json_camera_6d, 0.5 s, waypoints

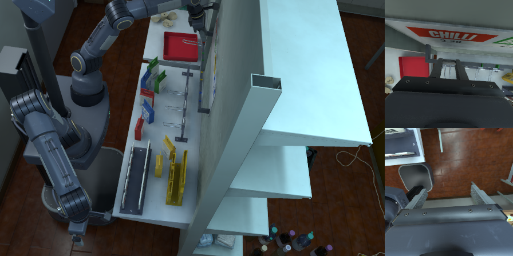R -367 332 1184, -13 54 83, -6 83 -55, 110. L 55 -428 1620, 27 54 80, -7 84 -54, 31. Base. Camera 1436, 13 -54 -83
{"right": {"position": [-0.367, 0.332, 1.184], "rotation": [0.989, 0.127, 0.077, -0.065, 0.834, -0.549], "gripper": 0.110}, "left": {"position": [0.055, -0.428, 1.620], "rotation": [0.962, -0.093, -0.258, -0.065, 0.836, -0.544], "gripper": 0.031}, "base": [0.000, 0.000, 0.000]}

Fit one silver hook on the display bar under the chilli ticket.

{"right": {"position": [-0.367, 0.332, 1.184], "rotation": [0.989, 0.127, 0.077, -0.065, 0.833, -0.549], "gripper": 0.110}, "left": {"position": [0.055, -0.428, 1.621], "rotation": [0.962, -0.092, -0.255, -0.064, 0.836, -0.545], "gripper": 0.048}, "base": [0.000, 0.000, 0.000]}
